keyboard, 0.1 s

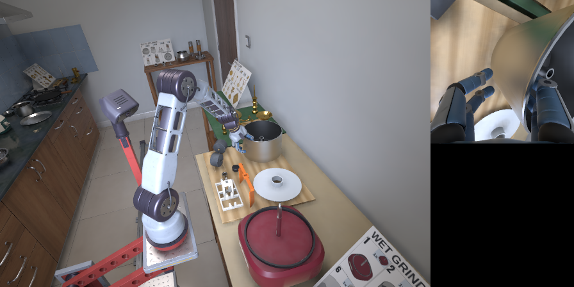R 73 778 1080, 34 92 19, 81 -39 43, 30, tips 18 -23 146, 18 23 146, -18 23 146, -18 -23 146. Base. Camera 870, -7 56 82, 99 12 0

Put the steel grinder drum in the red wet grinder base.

> x8 thumb 0 2 0 index 0 -1 0 middle 0 -1 0 ring 0 1 0
